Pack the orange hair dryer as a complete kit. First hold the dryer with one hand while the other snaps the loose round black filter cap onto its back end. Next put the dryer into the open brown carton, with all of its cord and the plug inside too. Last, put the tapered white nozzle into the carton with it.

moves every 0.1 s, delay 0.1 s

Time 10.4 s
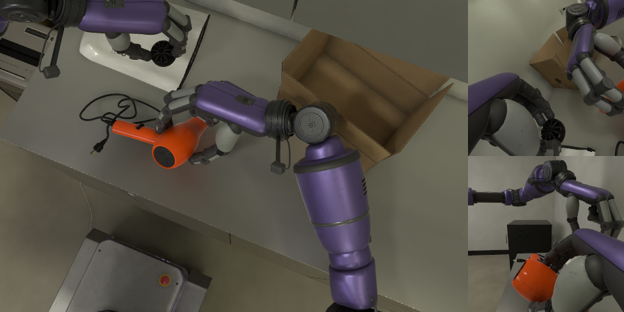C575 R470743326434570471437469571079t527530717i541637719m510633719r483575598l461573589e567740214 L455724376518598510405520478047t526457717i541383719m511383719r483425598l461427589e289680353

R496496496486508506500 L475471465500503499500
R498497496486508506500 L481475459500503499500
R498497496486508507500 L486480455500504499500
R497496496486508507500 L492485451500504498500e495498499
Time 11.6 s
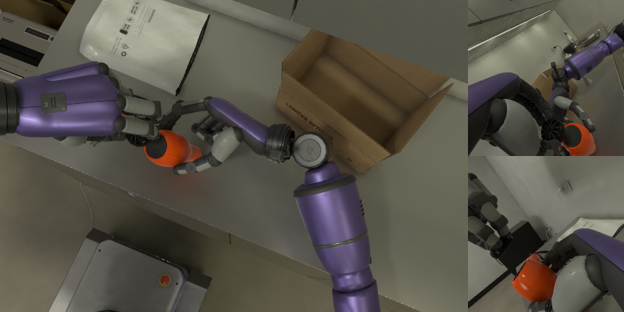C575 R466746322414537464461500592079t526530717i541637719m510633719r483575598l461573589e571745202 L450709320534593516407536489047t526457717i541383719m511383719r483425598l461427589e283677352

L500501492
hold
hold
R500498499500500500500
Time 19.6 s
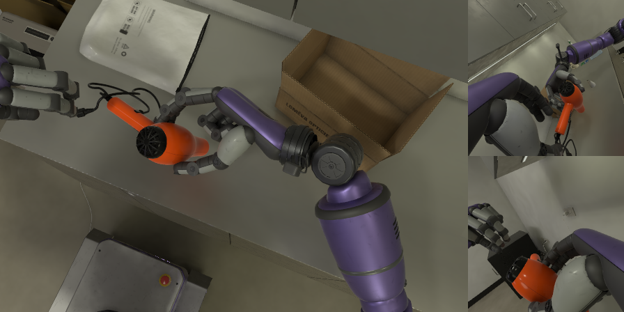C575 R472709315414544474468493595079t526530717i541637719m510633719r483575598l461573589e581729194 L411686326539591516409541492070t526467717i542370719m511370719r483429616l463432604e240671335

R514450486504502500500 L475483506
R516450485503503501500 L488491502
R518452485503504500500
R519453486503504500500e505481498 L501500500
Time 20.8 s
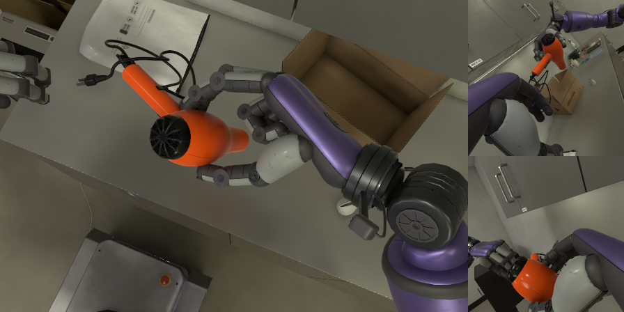C575 R491658301414550493483483597079t526530717i541637719m510633719r483575598l461573589e591702181 L402680329537591516408539491070t526467717i542370719m511370719r483429616l463432604e231670330

R499498499
L499498498
hold
R500498499501500501500
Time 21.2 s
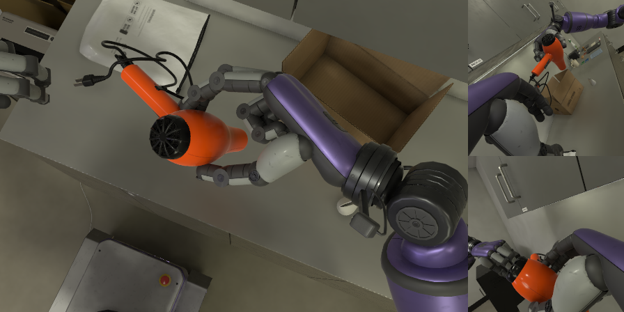C575 R490658301413550493482483597079t526530717i541637719m510633719r483575598l461573589e591703181 L402680329537591516408539491070t526467717i542370719m511370719r483429616l463432604e231670330

hold
hold
hold
hold
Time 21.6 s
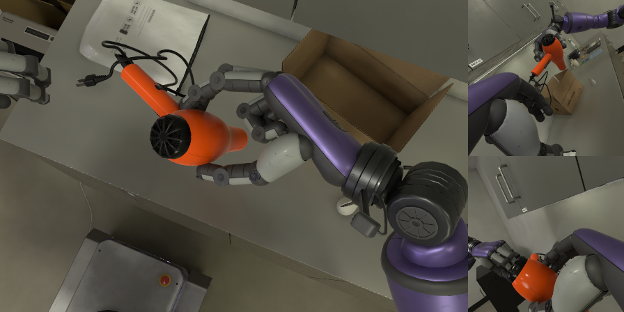C575 R490658302413549493482482597079t526530717i541637719m510633719r483575598l461573589e591703181 L402680329537592516408539491070t526467717i542370719m511370719r483429616l463432604e231670330

hold
hold
hold
R517498499502502500500
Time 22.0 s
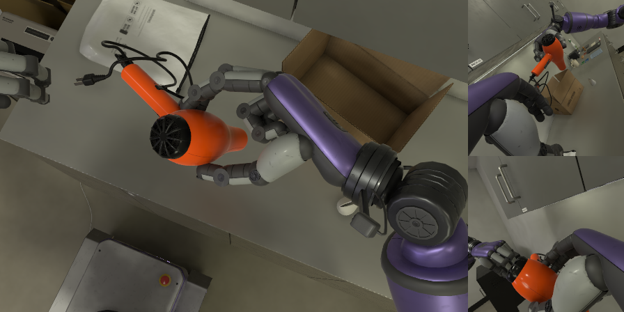C575 R490658302413549493482482597079t526530717i541637719m510633719r483575598l461573589e591703181 L402680329537592516408539491070t526467717i542370719m511370719r483429616l463432604e231670330

R535499501502505499500e501499493
R548499502503506499500e502496488
R551499503503507498500e501499491
R551500504502507498500e500502495
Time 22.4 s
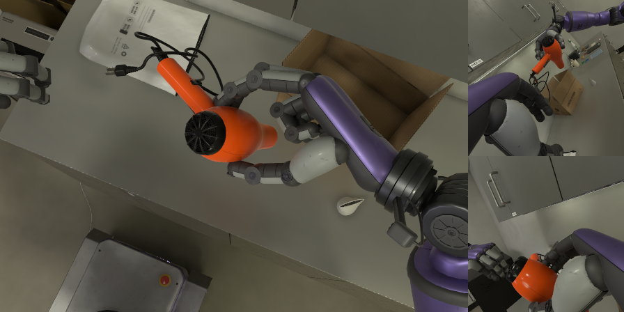C575 R506659303414551501489480597079t526530717i541637719m510633719r483575598l461573589e592702174 L402680329537591516408539491070t526467717i542370719m511370719r483429616l463432604e231670330

R550500503502507498500e500501497
R551500503503507497500e500500499
R551501503503507497500e500500502
R550501503503507497500e500500504
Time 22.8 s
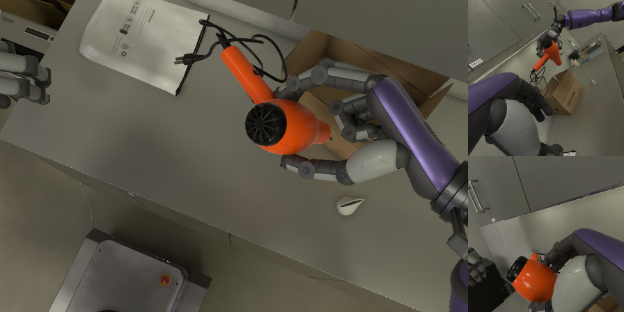C575 R532660307417554513500476597079t526530717i541637719m510633719r483575598l461573589e592700164 L402680329537591516408539491070t526467717i542370719m511370719r483429616l463432604e231670330

R550501504503507498500e500501507
R551502504502507498500
R550505504502506497500
R548508506502506497500
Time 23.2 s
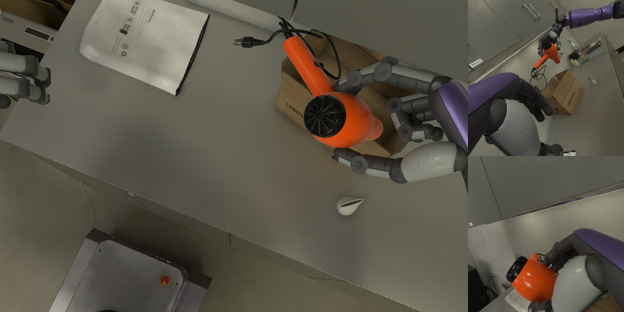C575 R552661309420556522508474596079t526530717i541637719m510633719r483575598l461573589e593699161 L402680329537591516408539491070t526467717i542370719m511370719r483429616l463432604e231670330

R546512509501506496500
R543518510500504495500i500487498m500481494r499501499
R539524511498503494500
R534530513497501491500e498502535
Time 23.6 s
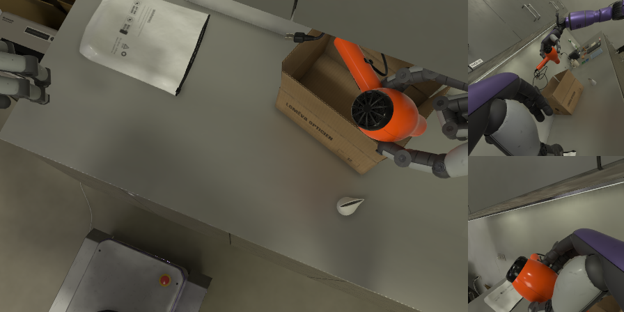C575 R573669314425560527512473595078t526530717i541637719m510633719r482575598l461573589e593700163 L402680329537591516408539491070t526467717i542370719m511370719r483429616l463432604e231670330

R527532514497498488500e497500540
R521530514497496486500e496498544
R517528513497495483500
R514524512500495482500
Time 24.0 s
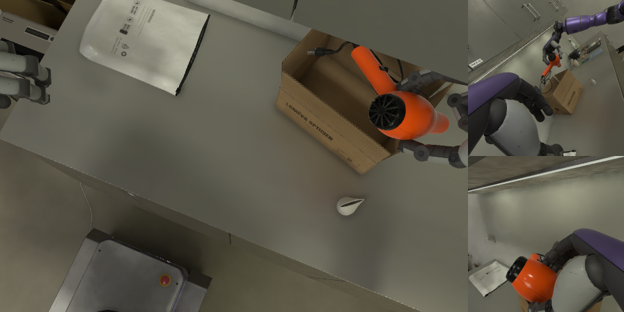C575 R587686321438576518501478597078t526530717i541636719m510633719r482575598l461573589e592698178 L402680329537591516408539491070t526467717i542370719m511370719r483429616l463432604e231670330

R510519511502494482500
R507515510504493482500
R503513512505493482500
R498513517504492483500
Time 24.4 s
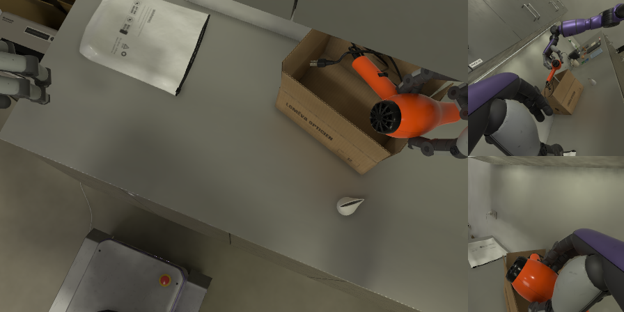C575 R593695325455588516486476596078t526530717i541636719m510633719r482575598l461573589e591697185 L402680329537592516408539491070t526467717i542370719m511370719r483429616l463432604e231670330

R493512521503492485500
R491512524502493487500
R490511522501495489500
R493505512501498493500
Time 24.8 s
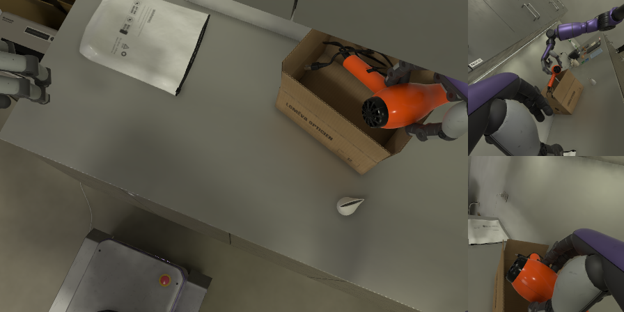C575 R592703335473595513470479593078t526530717i541636719m510633719r482575598l461573589e589697194 L402680329537592516408539491070t526467717i542370719m511370719r483429616l463432604e231670330

R497499502
hold
hold
hold
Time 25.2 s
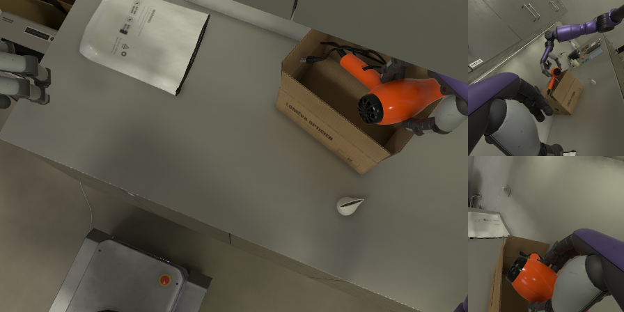C575 R591704337477596513468480593078t526530717i542636719m510633719r482575598l461573589e588696198 L402680329537591516408539491070t526467717i542370719m511370719r483429616l463432604e231670330

hold
hold
hold
R499496498
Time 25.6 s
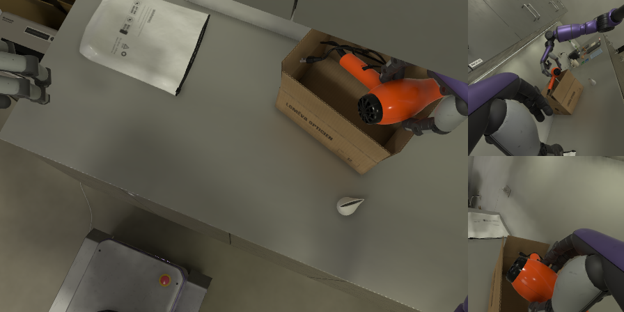C575 R591704337477596513468480593078t526530717i542636719m510633719r482575598l461573589e588697197 L402680329537592515408539491070t526467717i542370719m511370719r483429616l463432604e231670330

hold
hold
hold
R496506509500501497500
R492516520499502494500e492500526
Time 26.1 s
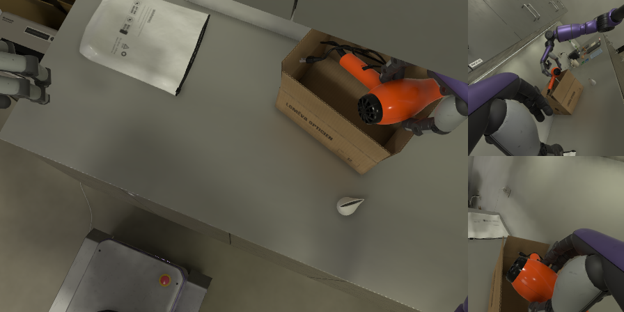C575 R591704337477596513468479593078t526530717i542636719m510633719r482575598l461573589e588697197 L402680329537592516408539491070t526467717i542370719m511370719r483429616l463432604e231670330

R491526521498502494500e492503525
R494530516498503494500e493508519
R496533509499504494500e495512511
R495534505500503495500
